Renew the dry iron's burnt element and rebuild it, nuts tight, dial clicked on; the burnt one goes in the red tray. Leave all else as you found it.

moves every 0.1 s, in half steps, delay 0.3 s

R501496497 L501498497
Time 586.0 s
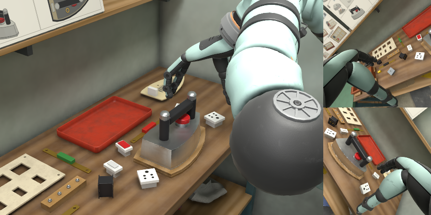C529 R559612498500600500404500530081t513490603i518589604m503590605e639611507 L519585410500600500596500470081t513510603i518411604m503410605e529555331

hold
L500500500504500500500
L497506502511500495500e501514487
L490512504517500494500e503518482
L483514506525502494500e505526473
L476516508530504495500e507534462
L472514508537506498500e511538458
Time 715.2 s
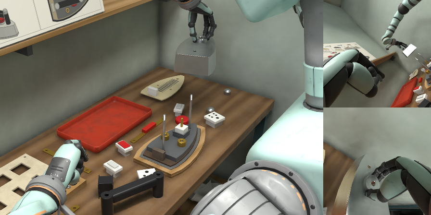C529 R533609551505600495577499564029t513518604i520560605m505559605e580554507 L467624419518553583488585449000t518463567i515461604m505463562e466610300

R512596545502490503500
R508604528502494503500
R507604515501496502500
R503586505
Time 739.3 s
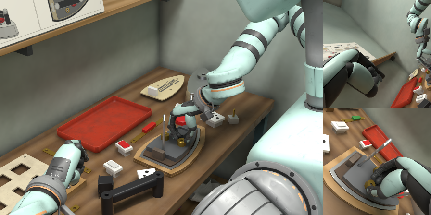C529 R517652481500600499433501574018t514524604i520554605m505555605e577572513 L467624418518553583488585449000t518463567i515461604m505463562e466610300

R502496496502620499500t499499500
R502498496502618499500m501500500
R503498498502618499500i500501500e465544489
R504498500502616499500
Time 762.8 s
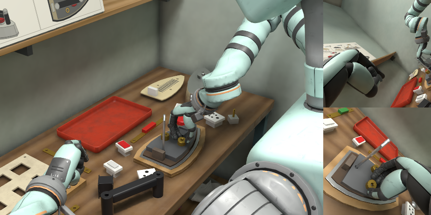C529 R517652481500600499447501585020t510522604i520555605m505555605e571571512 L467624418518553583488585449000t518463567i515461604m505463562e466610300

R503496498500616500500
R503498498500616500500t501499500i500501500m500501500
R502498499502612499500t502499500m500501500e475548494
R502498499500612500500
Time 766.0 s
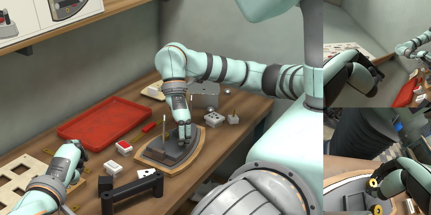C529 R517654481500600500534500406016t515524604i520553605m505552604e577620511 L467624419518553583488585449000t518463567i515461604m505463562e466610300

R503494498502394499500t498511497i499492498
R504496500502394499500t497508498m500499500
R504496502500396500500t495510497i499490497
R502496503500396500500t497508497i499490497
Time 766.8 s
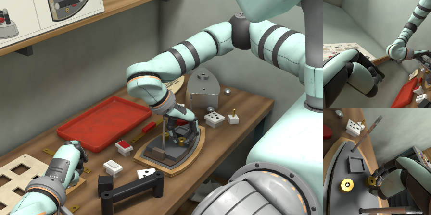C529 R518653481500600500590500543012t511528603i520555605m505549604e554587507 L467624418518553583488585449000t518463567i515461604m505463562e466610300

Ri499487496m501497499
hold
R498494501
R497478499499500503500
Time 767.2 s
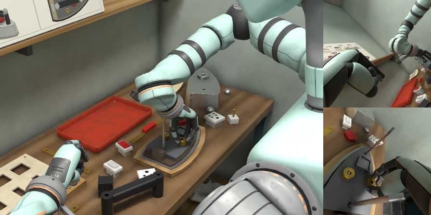C529 R518653481501600500581499559011t511528603i520554605m505549604e553583506 L467624418518553583488585449000t518463567i515461604m505463562e466610300

R497456499t505512497m500495498
R497430499
R499408498500504500500t505508498i497491497m500499499
R494394494500510500500t505509497
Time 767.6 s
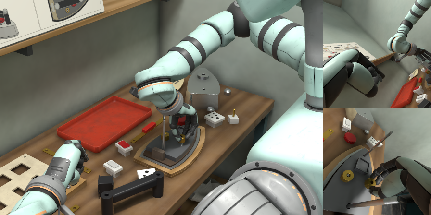C529 R517648481500600500580500559011t510528603i521553605m505549604e553580506 L467624419518553583488585449000t518463567i515461604m505463562e466610300

R487394491500518500500t504511497i497490497m500499500
R475418490500528500500t503514496i498489497m500498500e487444468
R462446488500542500500i498488496m500498499e469464463
R444480483500562500500t503515496i498487496m500497499e450502465
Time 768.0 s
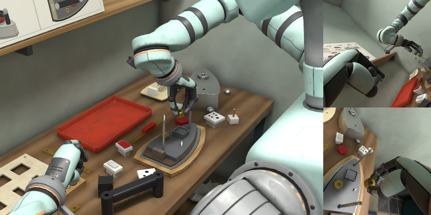C529 R515627480500600500585500553012t513526604i520553605m505548603e555564502 L467624418518553583488585449000t518463567i515461604m505463562e466610300

R428506477500578500500i498486495e435532465
R416516472501588502500
R414522472501592502500
R428528477499582503500
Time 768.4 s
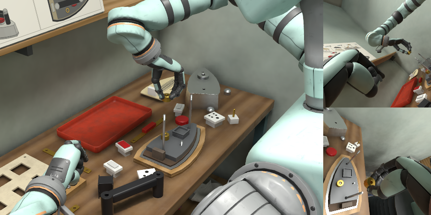C529 R503621476501600500599499511011t513527604i520554606m505548604e546563495 L467624418518553583488585449000t518463567i515461604m505463562e466610300

R446536482499564503500
R463564486499546503500
R475594490499532503500
R485610495501520502500
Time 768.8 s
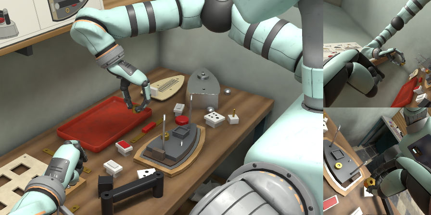C529 R486627471501600500588500453011t513527604i521553606m505547604e535577489 L467624418518553583488585449000t518463567i515461604m505463562e466610300

R492610498501512502500
R499594498499506503500
R504574500
R504550500
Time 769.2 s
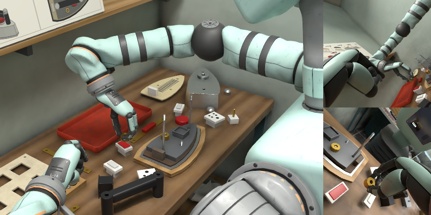C529 R481649470501600500579499438011t513527604i521553606m505547604e532594487 L467624418518553583488585449000t518463567i515461604m505463562e466610300

R503532501501500502500
R504516500t503513496i497487496m499500500
Rt503511496i498489496
Rt504513496i497487496
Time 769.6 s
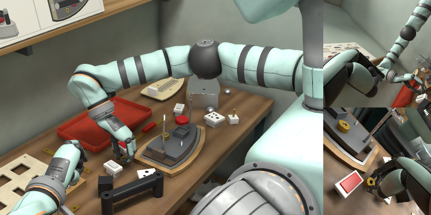C529 R481662470500600500578500438011t513527604i521553606m505547604e531601485 L467624418518553583488585449000t518463567i515461604m505463562e466610300

Rt504515495
Rt503512497i498490497m500499500
Rt501504499i500496499m500499500
Rt500499500i501500500m500501500
Rt500498500i500501500m500502500
Rt500498500i500502500m500503500
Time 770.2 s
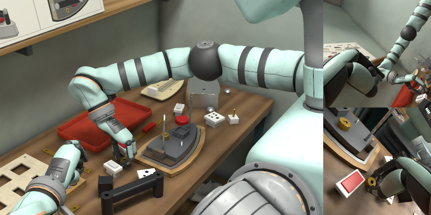C529 R481662470500600500578500438011t512526604i520553606m504547604e531601485 L467624418518553583488585449000t518463567i515461604m505463562e466610300

Rt500497500i500502500m500503500
R504498500t501495500i500506500m500508501
Rt501493500i499509499m500511501
Ri499510499m501510501
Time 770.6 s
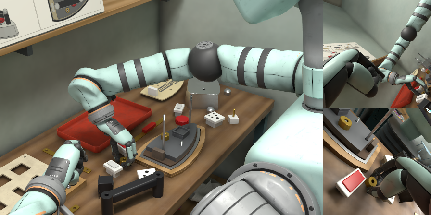C529 R481663470500600500578500438016t512524604i521555606m504549604e531602485 L467624418518553583488585449000t518463567i515461604m505463562e466610300

Ri499508499
Rt500498500i500501500
Ri500497500m500501500
R504494500i500496501m500501500
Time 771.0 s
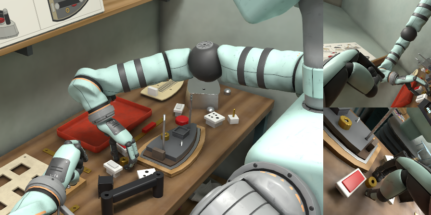C529 R481663470500600500578500438032t513518604i520565605m505560605e531602485 L467624418518553583488585449000t518463567i515461604m505463562e466610300

R504476500
R504450500
R504422500500502500500
R507398503500504500500
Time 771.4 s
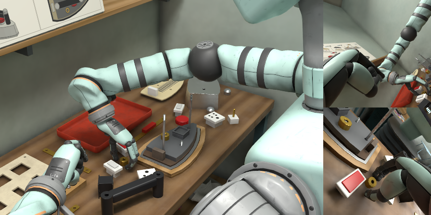C529 R481661470500600500578500438032t513517604i520562605m505561605e531601486 L467624418518553583488585449000t518463567i515461604m505463562e466610300

R513386506500508500500
R518384510499514498500e522446519
R527402516499524498500
R539426525499538498500
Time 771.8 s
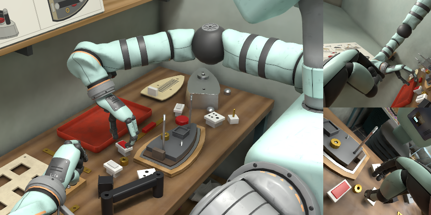C529 R482640470499600501576501435032t513517604i520562606m505562605e534589490 L467624418518553583488585449000t518463567i515461604m505463562e466610300

R558454539499556498500
R572474551497572499500
R572484551497574499500
R567492546499566498500
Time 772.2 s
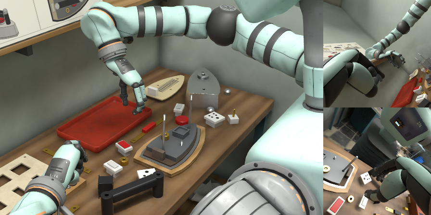C529 R490624476500600501555501416032t513517604i520562606m505562605e546585502 L467624418518553583488585449000t518463567i515461604m505463562e466610300

R552524534499552498500
R537560524499538498500
R522586517500524500500
R513598509498514501500
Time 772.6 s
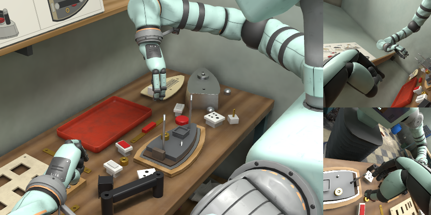C529 R503624486500600501509501400032t513517604i520562606m505562605e569594514 L468624418518553583488585449000t518463567i515461604m505463562e466610300

R507582503
R504556500
R503528498
R503506498
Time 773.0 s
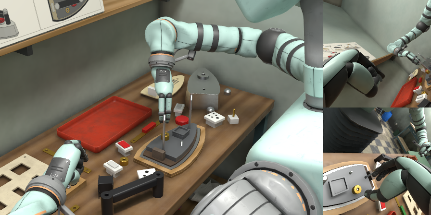C529 R506644488500600500496500400032t513517604i520562606m505561605e577605515 L467624419518553583488585449000t518463567i515461604m505463562e466610300

hold
hold
R504504500t500505500i500495500m500496500
R504510500i500497500m500498500
R503514501t501510498i500494499m500496499
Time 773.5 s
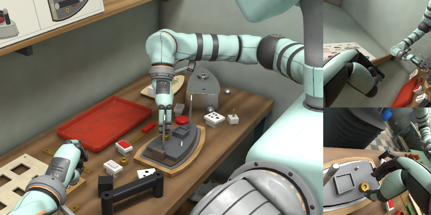C529 R506647488500600500496500400032t513517604i520562606m505561605e577607515 L467624419518553583488585449000t518463567i515461604m505463562e466610300

R503514501502502499500t501516496i499492498m500493498
R503516501t501515496i499491498m500492498
R503516501t499497501i500501500m500501501
R502510499t499490503i501505501
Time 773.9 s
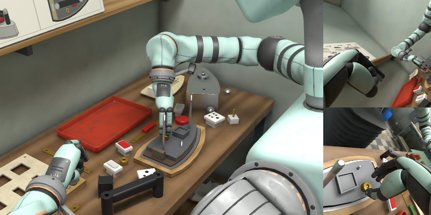C529 R507650488500600500496500400021t513524604i520557605m505558605e577608514 L467624418518553583488585449000t518463567i515461604m505463562e466610300

Rt499486504
Rt499485504
R502506503t499484503
R503504505t498482503
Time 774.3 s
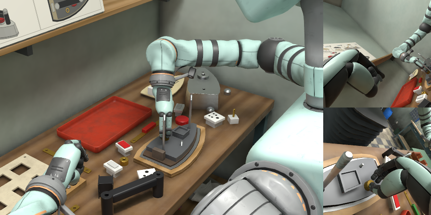C529 R507652488500600500495500400011t514532602i520555605m505556605e577609514 L468624418518553583488585449000t518463567i515461604m505463562e466610300

R503494505t498481503
R501482502t499488502
R502470499t500502500
R503468498t501507499
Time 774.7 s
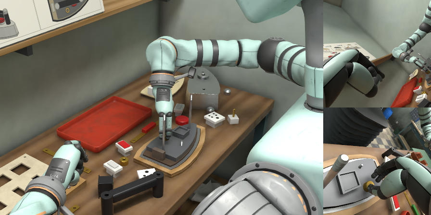C529 R507653488501600501495501400024t513520604i520557605m505557605e577609514 L467624418518553583488585449000t518463567i515461604m505463562e466610300

R503478498
Rt500505499
R502498499
hold
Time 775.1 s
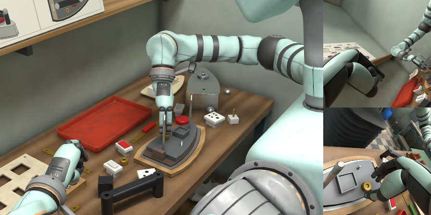C529 R507647489500600501495501400026t513518605i520557605m505557605e577606515 L467624418518553583488585449000t518463567i515461604m505463562e466610300

R502500499
R502512499
R502524499
R502526499498500501500
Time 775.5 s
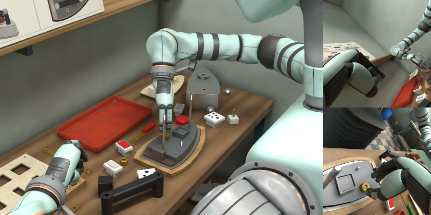C529 R507647489500600500495500400023t513521604i520557605m505557605e577606515 L467624419518553583488585449000t518463567i515461604m505463562e466610300

R503520501e498520497
R503510501
R502502499
hold
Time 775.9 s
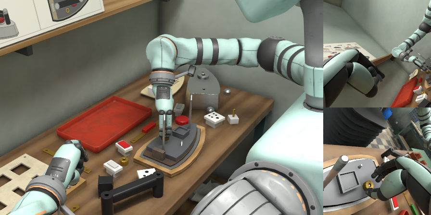C529 R507653488500600500495500400023t513522604i520557605m505557605e577610514 L467624418518553583488585449000t518463567i515461604m505463562e466610300

hold
R502498499501498502500t500501500i500498500m500498500
R502498499501494502500t500504500i500496500m500495500
R502498499500490500500
